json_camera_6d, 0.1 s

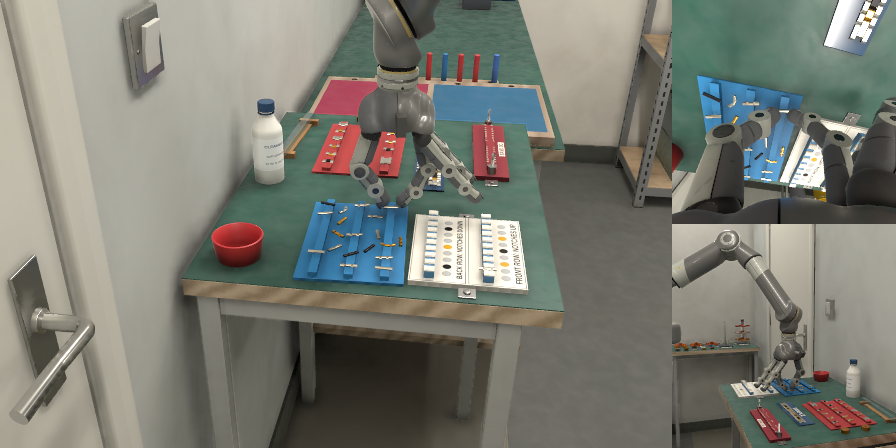R 90 -47 1102, 1 87 49, 100 -2 3, 9, tips 0 -17 176, 30 123 158, 0 15 178, -30 122 160. Base. Camera 536, -1 -87 -49
{"arm": {"position": [0.090, -0.047, 1.102], "rotation": [-0.035, -0.487, 0.873, 0.999, -0.021, 0.028], "gripper": 0.009, "thumb": [0.000, -0.017, 0.176], "index": [0.030, 0.123, 0.158], "middle": [0.000, 0.015, 0.178], "ring": [-0.030, 0.122, 0.160]}, "base": [0.000, 0.000, 0.000]}

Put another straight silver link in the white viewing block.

{"arm": {"position": [0.090, -0.047, 1.102], "rotation": [-0.033, -0.488, 0.872, 0.999, -0.020, 0.027], "gripper": 0.000, "thumb": [0.000, -0.012, 0.176], "index": [0.030, 0.124, 0.157], "middle": [0.000, 0.010, 0.178], "ring": [-0.030, 0.124, 0.158]}, "base": [0.000, 0.000, -0.001]}
